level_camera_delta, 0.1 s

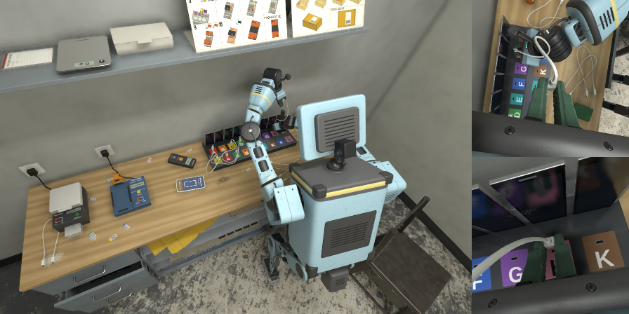R 347 1159 1187, -26 80 55, 91 1 41, 13. L 301 830 1046, 39 91 14, 35 -1 -94, 10. Base. Camera 2036, 5 78 62, 100 -6 0

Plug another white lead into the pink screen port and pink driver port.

R499504499500500500487 L499503503500500500490 B500500500
